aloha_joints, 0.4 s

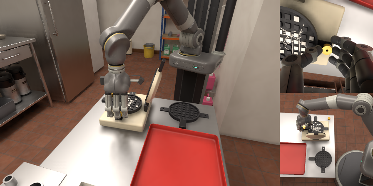R joints 15 43 19 81 -32 66 -46, 712 -27 87, 4 2 -100, 83 56 5, 23, tips 0 -22 175, 30 19 177, 0 24 179, -30 18 177. Torso joints 674. Base. Camera 1097 368 497, -69 -51 -51, -60 80 0
[0.268, 0.754, 0.330, 1.408, -0.552, 1.143, -0.801, 0.15, 0.000, -0.022, 0.175, 0.030, 0.019, 0.177, 0.000, 0.024, 0.179, -0.030, 0.018, 0.177, 0.674, 0.000, 0.000, 0.000]

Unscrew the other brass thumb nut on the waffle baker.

[0.380, 0.819, 0.509, 1.354, -0.706, 1.237, -1.566, 0.05, 0.000, -0.017, 0.173, 0.030, 0.019, 0.177, 0.000, 0.017, 0.176, -0.030, 0.018, 0.177, 0.673, 0.000, 0.000, 0.000]
